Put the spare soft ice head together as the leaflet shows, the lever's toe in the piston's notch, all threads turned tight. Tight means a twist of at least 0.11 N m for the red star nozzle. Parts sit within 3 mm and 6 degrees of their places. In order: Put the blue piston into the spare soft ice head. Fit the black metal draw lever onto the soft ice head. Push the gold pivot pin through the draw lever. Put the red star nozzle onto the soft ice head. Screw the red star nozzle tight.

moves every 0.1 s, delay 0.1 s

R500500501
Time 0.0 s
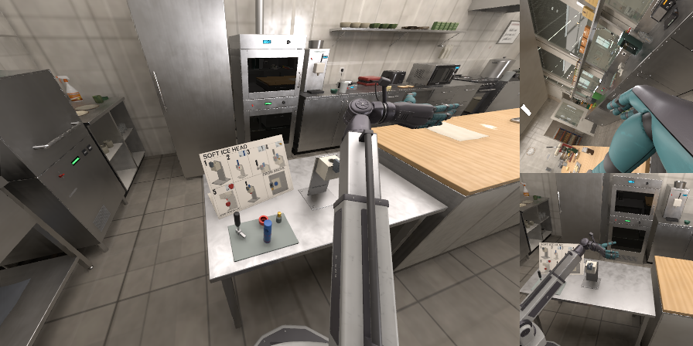C537 R633535391583483552555514417093t515490622i521603619m504605623r487605619l472601598e572557368

R501499501
R501495501e501495500
R501490501e500489500
R500485500e499484499
R500482500e500481499
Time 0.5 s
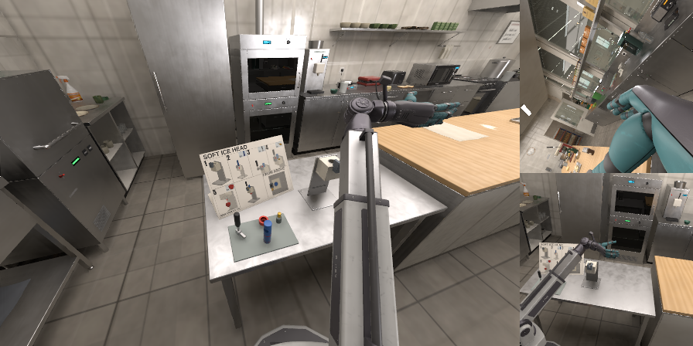C537 R633534392583483552555514418093t515490622i521603619m504605623r487605619l472601598e572555368

R500478501e500478500
R501473501e500473501
R501471501e500471501
R500473501e500473500
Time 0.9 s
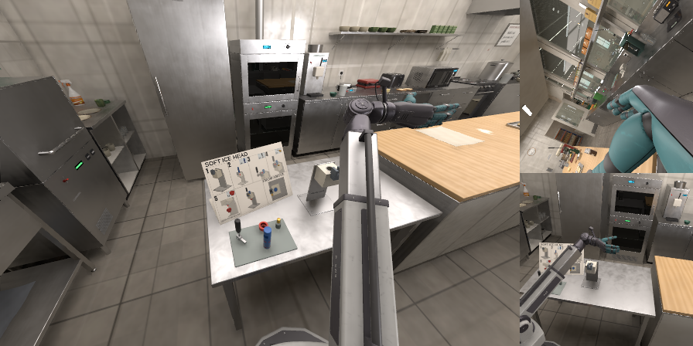C536 R633537394584483552554514417093t515490622i521603619m504605623r487605619l472601598e572558371

R500476501e500476500
R500478501e500478500
R501478501e500478500
R501480501e500479500
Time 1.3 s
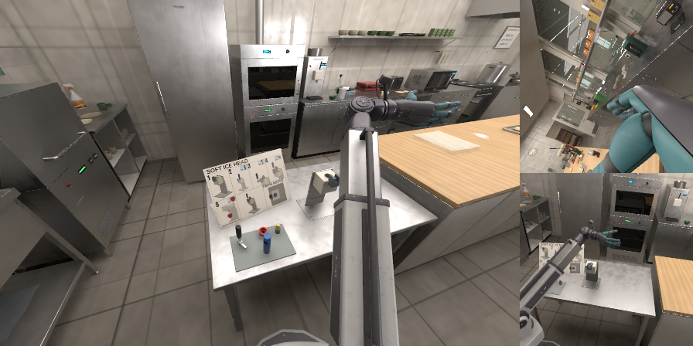C537 R632533391584483552554514417093t515490622i521603619m504605623r487605619l472601598e570555368

R501479501e500479500
R500481501e500481500
R500484501e500484500
R500485501e499484500
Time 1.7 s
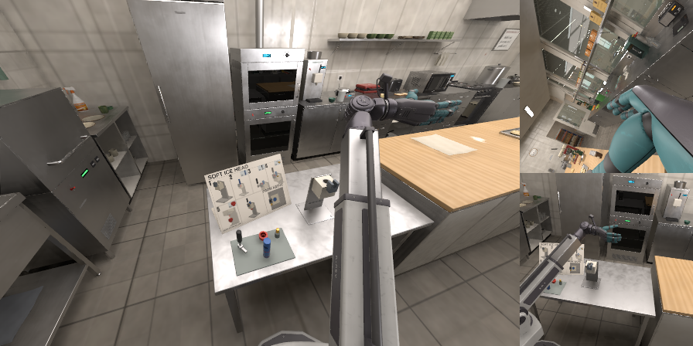C536 R633531390584483552554514417093t515490622i521603619m504605623r487605619l472601598e571552367

R501482501e501482500
R501481501e500480500
R500479501e500478500
R500477501e500477500
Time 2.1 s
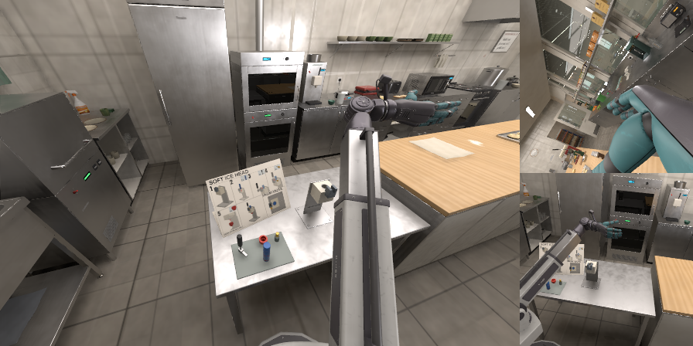C536 R634534391583483553555514418093t515490622i521603619m504605623r487605619l472601598e572555367

R500476500e500476500
R501478500e500477500
R501477501e500477500
R501479502e501479501
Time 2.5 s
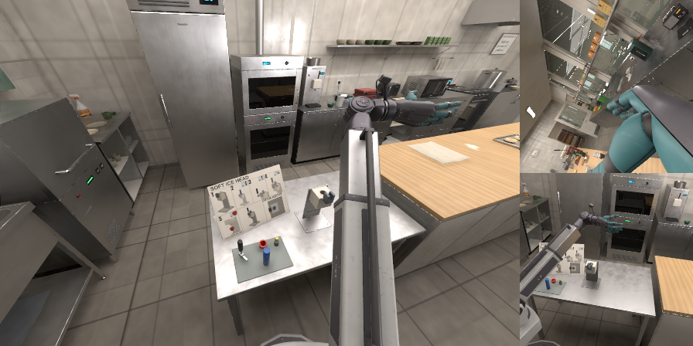C536 R635531387584483552554514417093t515490622i521603619m504605623r487605619l472601598e574553365

R500481501e500481500
R500483501e500483500
R500485501e499484500
R501490501e500489500
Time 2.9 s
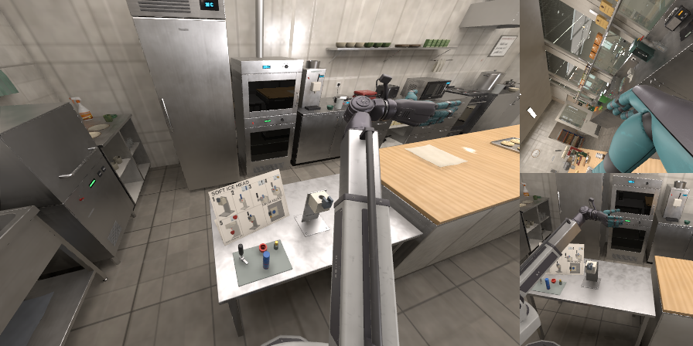C537 R632529389583483553555514418093t515490622i521603619m504605623r487605619l472601598e571551365

R501495501
hold
hold
hold
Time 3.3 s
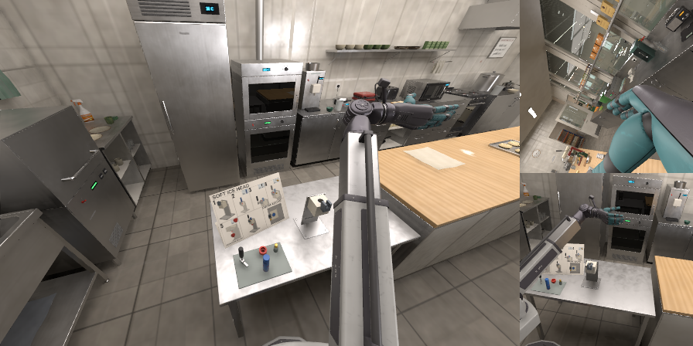C537 R633534393583483553555514418093t515490622i521603619m504605623r487605619l472601598e571556369

hold
B500499500
B499493500
B497484500
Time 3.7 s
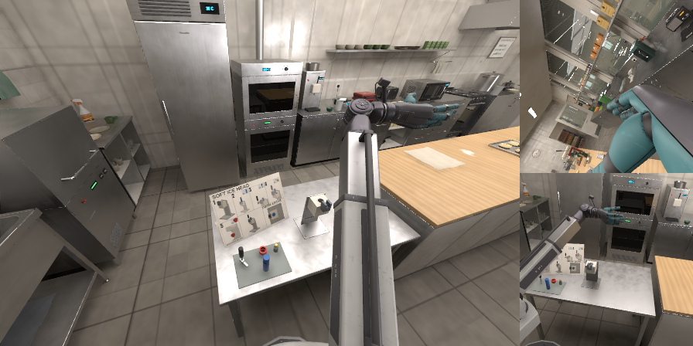C537 R633534393583483553555514418093t515490622i521603619m504605623r487605619l472601598e571555369

B494473500
B492464500
B491456501
B490449501
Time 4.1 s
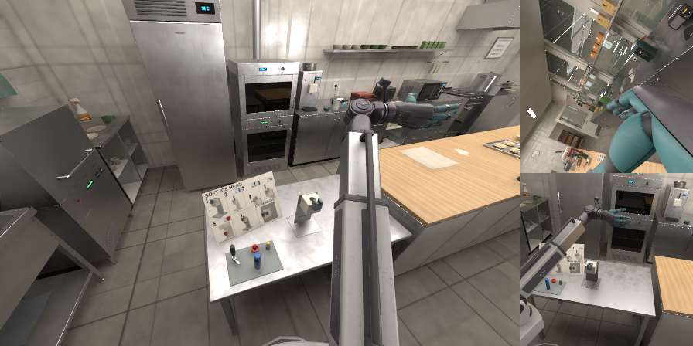C536 R633534391583483552555514417093t515490622i521603619m504605623r487605619l472601598e572555367

B488444501
B487440501
B487439501
B488439500
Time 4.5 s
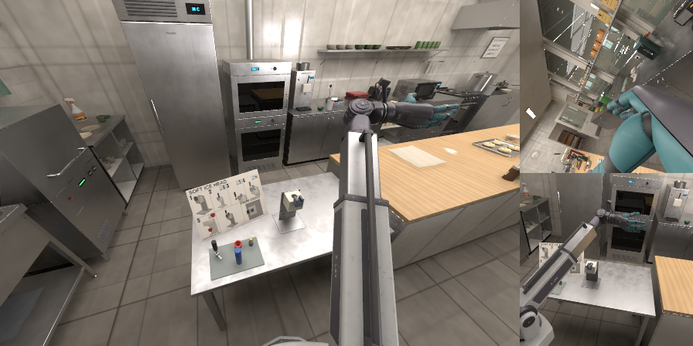C538 R640540391583482552555514417093t515490622i521603619m504605623r487605619l472601598e575562369

B488442500
B489447501
B490453501
B492460500
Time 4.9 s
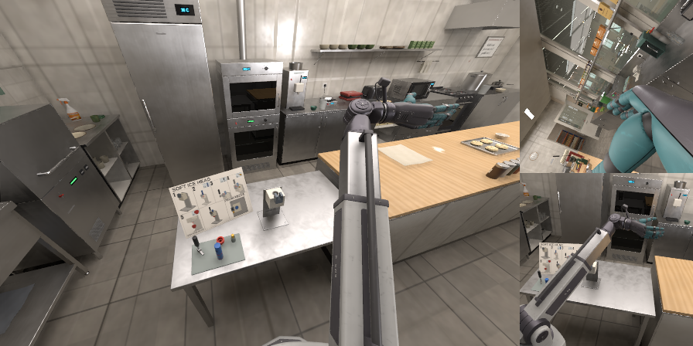C536 R638537388583483553555514418093t515490622i521603619m504605623r487605619l472601598e574559366

B494469500
B496480500
B498490500
hold
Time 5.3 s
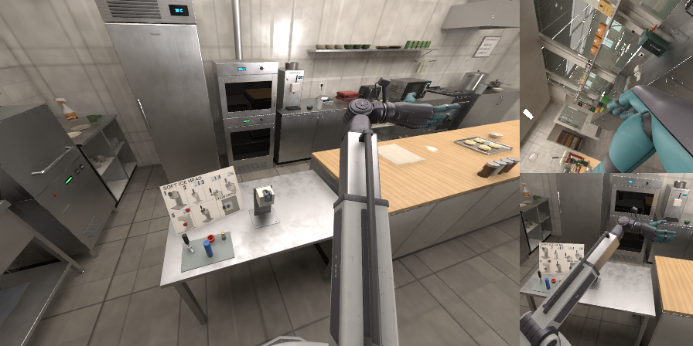C537 R634535391583483553555514418093t515490622i521603619m504605623r487605619l472601598e571556367

hold
hold
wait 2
Ri499500500m500497500
Ri498500500m500484501r500487503l500496502
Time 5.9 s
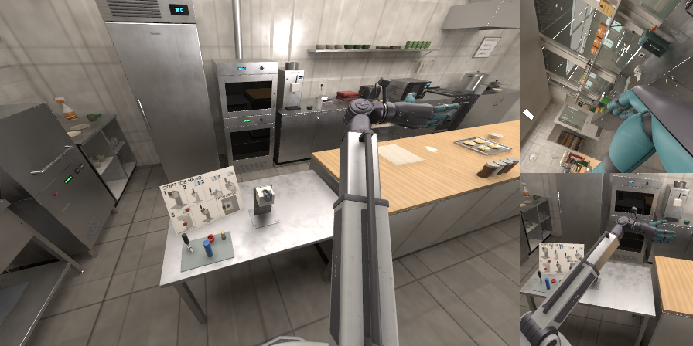C537 R634535391583483553555514418093t515490622i521603619m504605623r487605619l472601598e572556367

Ri496500500m500453490r500461499l501477507
Ri495500500m501443474r502436478l506450499
Rm503453465r503445462l509442479
Rr503468462l508456468
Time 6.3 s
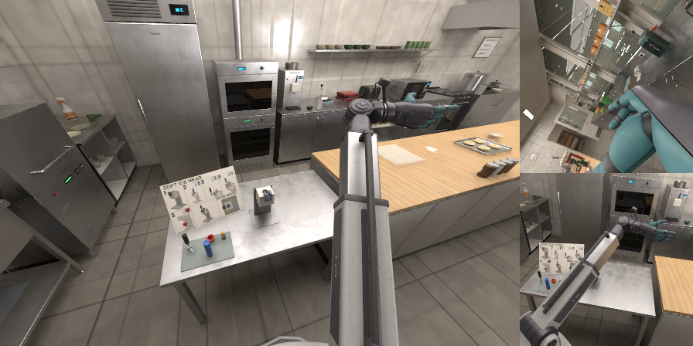C537 R634535391583483553555514418077t515490622i517603619m504560614r488564618l474576605e572556367

Rr501489477l504480475
Rm500497495r501497491l502495490
Rt500501500i500499500r501499496l502499494
R495505503499498498500t500505500i500496501
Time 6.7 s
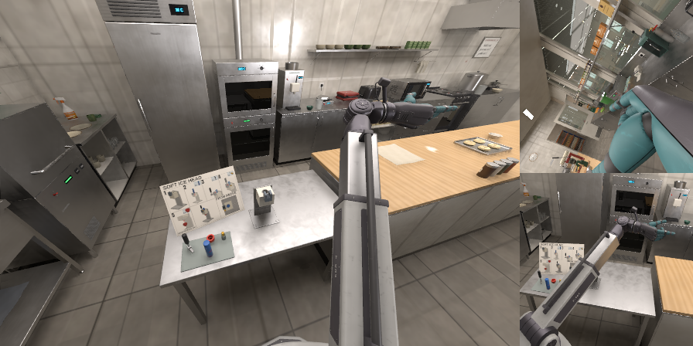C537 R634535391583483553555514418065t515490622i515603619m506537588r491532580l480533575e572556367

R488510506498496495500t500508500i500493502
R480517510496493492500t500510500i500491503
R474523512495491490500t500510500
R470527513494489489500t500511500i500494501
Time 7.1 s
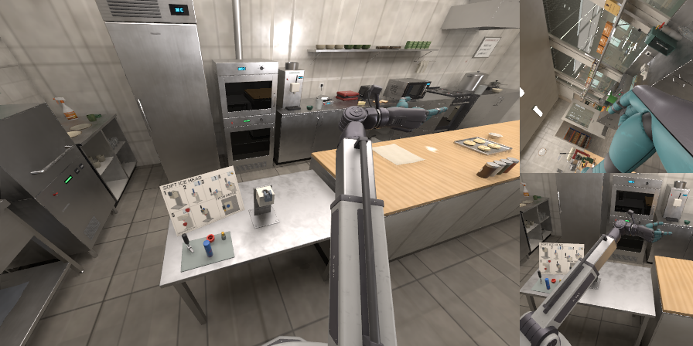C537 R629539393579479558560508421054t515498622i515596621m506536587r492532578l481532571e569563366

R468529514493488488500t500511500i500494501
R467530515492487487500t500510500i500492501
R467531514492487488500t500507500i500492501
R467532513491487488500t500505500i500491501
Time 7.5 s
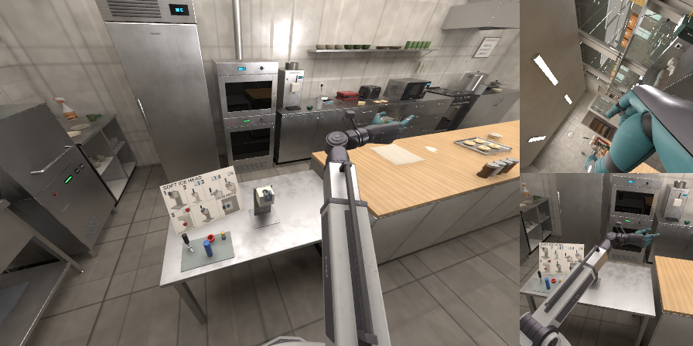C536 R614546401564473572572489432036t515511622i516588622m506536587r492532578l481532571e560576362

R468532513491487488500t500504500i499492500
R469533513491487489500t500501500i500497500
R470533513490487490500t500497500i500494500m500500499r500499498l501500499
R470533514489486490500t500496500i500499500m500501500r500499500l501500500
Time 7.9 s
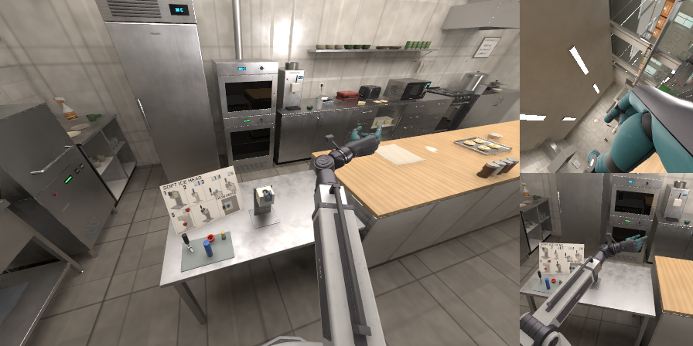C536 R599560407545473585579468448026t515516622i515578623m506536587r492532578l481532571e554592355

R471532518489486490500t500500499
R472532523489487490500t500501500i499500500m500500501
R473533527488487491500t500505500i500494500m500499499r500500499l501500499
R474533527488487491500t500501500i499500500m500499500r499500500l501500500
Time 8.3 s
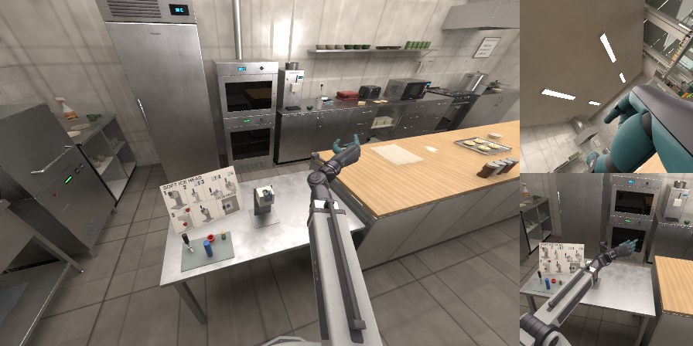C536 R587572413527480594581452467028t515514622i515577623m506537587r492531578l482532571e551604351

R474533525488486491500t500503500i500502500
R474533523488486492500m500500501l500500501
R475533521487487492500
R474532518487487492500r500500499
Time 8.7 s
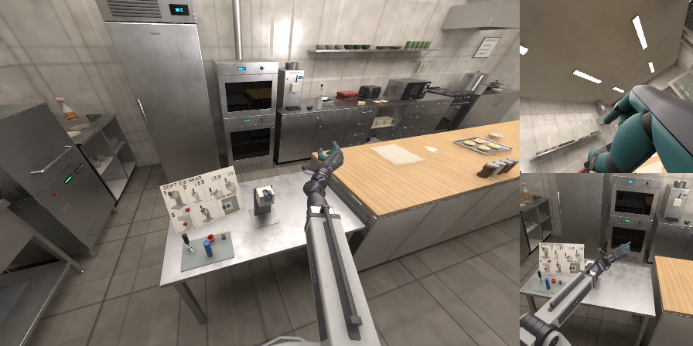C536 R573588425504496600577436494024t515517622i515577623m506536587r491531579l482532571e550613352

R474531516487487492500
R473529514486487492500
R472528512486487492500
R469525509487487492500
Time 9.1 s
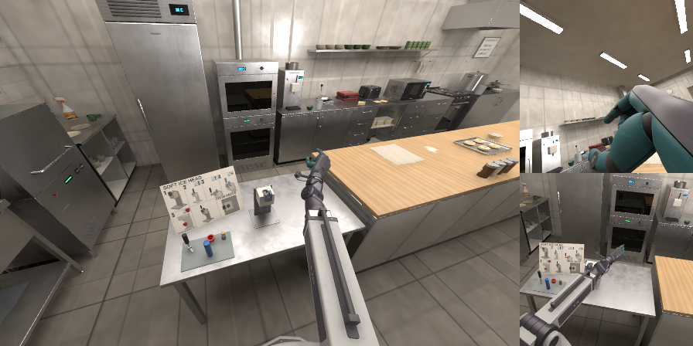C536 R561602431487515598568429520024t515518622i515577623m506536587r491531579l481532571e550618352

R468522508487488492500
R465519506487488492500
R463517504487487492500
R459514500486487492500
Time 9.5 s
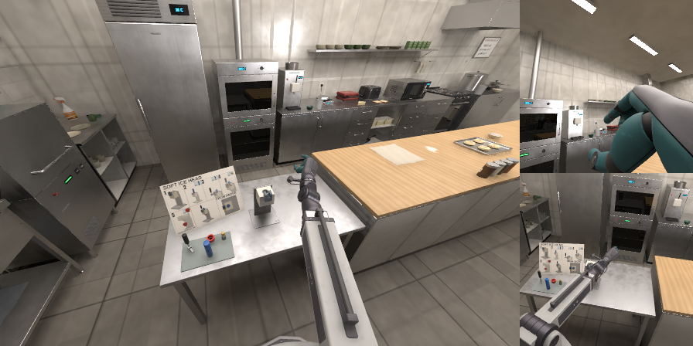C536 R546613434474535590554428544024t515518622i515577623m506536587r491531578l481532571e547618352

R456512498487488491500
R452510495487488490500
R449509493487488490500
R448508490488488491500
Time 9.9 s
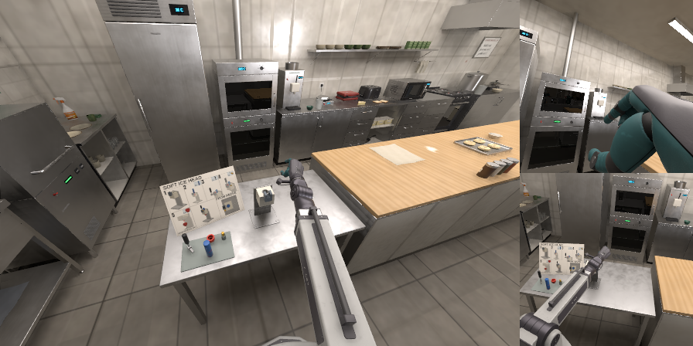C536 R528620432466555576535432565024t515518622i515577623m506536587r491531578l481532571e540615352

R448508487489489491500
R448507484489490491500
R449508482489490490500
R450509480490491490500
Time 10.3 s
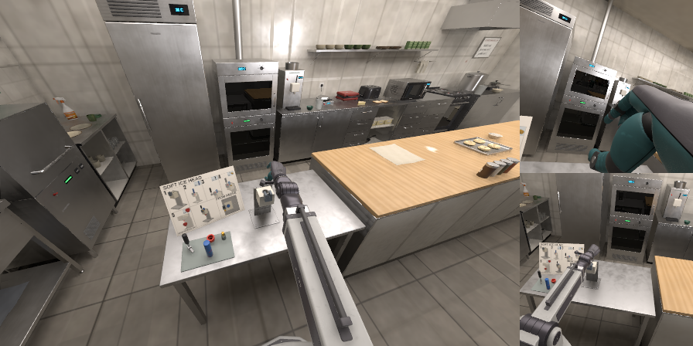C536 R509624427464569562518439578024t515518622i515577623m506536587r491531578l481532571e528610350

R452510478490491491500
R454512475490492491500
R455513474491492490500
R457514471491493490500
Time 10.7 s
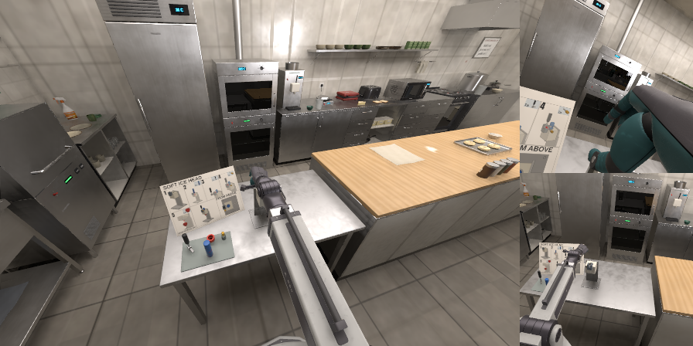C536 R488629417468582547500450587024t515518622i515577623m506536587r491531578l481532571e514606346

R459516470491493489500
R461518467491494489500
R463519466492494488500
R466521464492495488500
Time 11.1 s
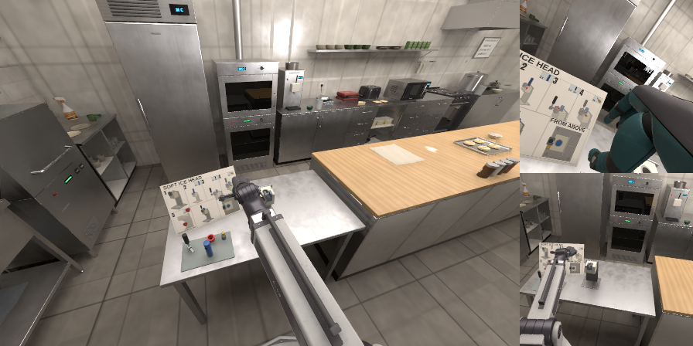C536 R468637402480593532483464592024t515518622i515577623m506536587r491531578l481532571e499605339

R469522463492495487500
R469524463492496486500
R467525466492497484500
R465527470493498483500
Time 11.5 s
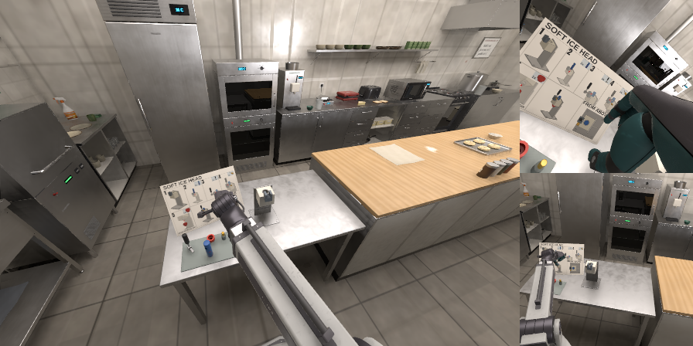C536 R455647385497598522471479593024t515518622i515577623m506536587r491531578l481532571e484607331

R464528472494498482500
R468528476495499483500
R473528480496500485500
R482526486498500490500
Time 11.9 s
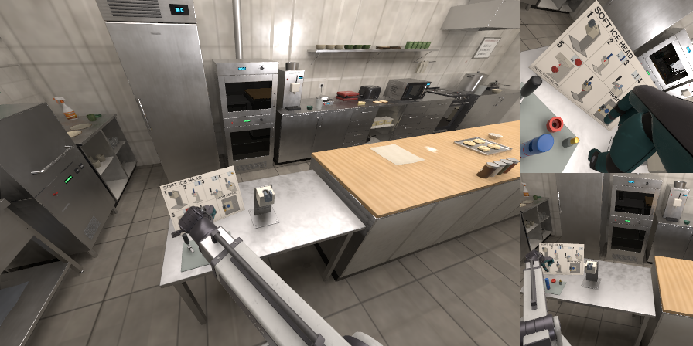C536 R441659373522597514466494594024t515518622i515577623m506536587r491531578l481532571e462613325

R490521492499500494500
R497513497
hold
hold
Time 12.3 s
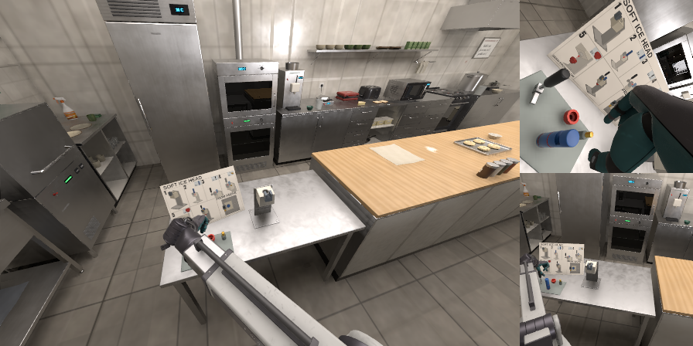C536 R436667368532594512466499594024t515518622i515577623m506536587r491531578l481532571e453620322

hold
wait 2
R502500502
hold
hold
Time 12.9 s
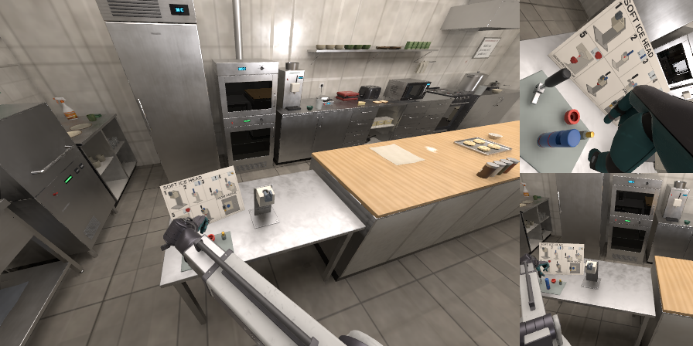C536 R436668368532594512466499594024t515518622i515577623m506536587r491531578l481532571e453620323

hold
R501508501
R501517501
R501521501
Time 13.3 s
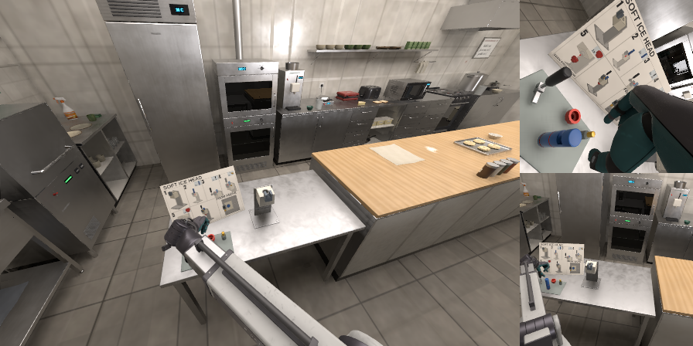C536 R436670368532594512466500594024t515518622i515577623m506536587r491531578l481532571e453621323

R501520500
R501521500
R501521500
R502521500499500500500
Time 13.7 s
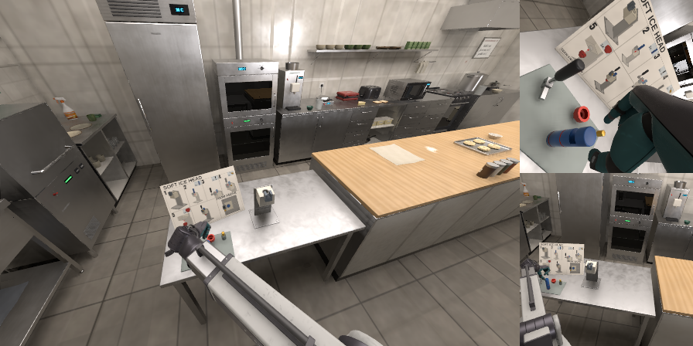C536 R436679368532594512466500594024t515518622i515577623m506536587r491531578l481532571e453628322

R501519500t500501500i500497500
R501513501t500505500i500494500
R501506501t500508500i500491500
Rt500511500
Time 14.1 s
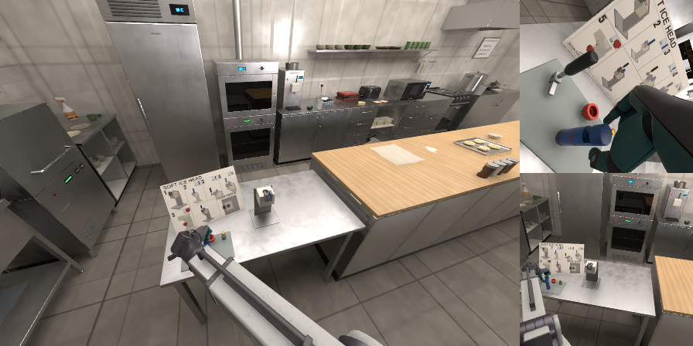C536 R436686368532594512466500594019t515521622i515573623m506536587r491531578l481532571e453634323

Rt500504500i500493500
Rt500504500
Rt500502499i500494499m500500499l501500499
Rt501509497i501492499m500499497r500499496l501500497
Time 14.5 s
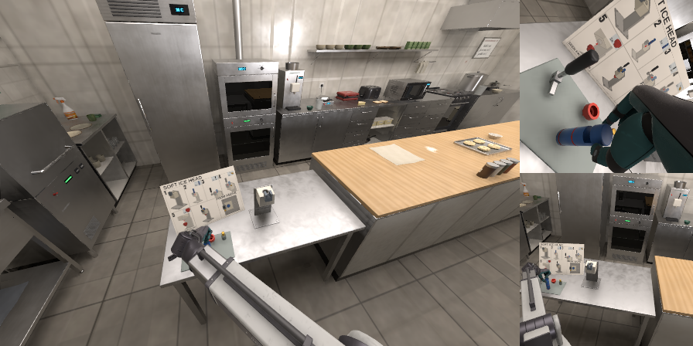C536 R436686368532594512466500594011t515526623i515567623m506536587r491531578l481532571e453635323

Rt501513496i502488498m500498496l502499496
Rm500498496r500499496l502499496
Rt501513496i502487497m500498496r500499496l502500496
R501498501m501498496r500499496l502500496
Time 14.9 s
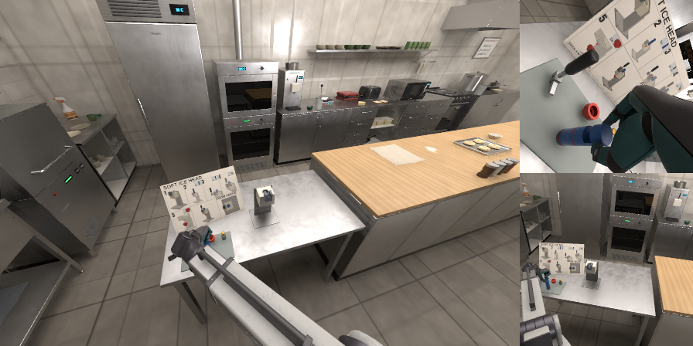C536 R436686368532594512466500594009t515527622i516566623m506534583r491530575l483531567e453635323

R501490501m501499496r500499496l501500496
R501479503m500499496r500499496l501499496
R504468509500497500500m500499496r500499496l500499496
R508461515500494500500m500499496r500499496l500500497
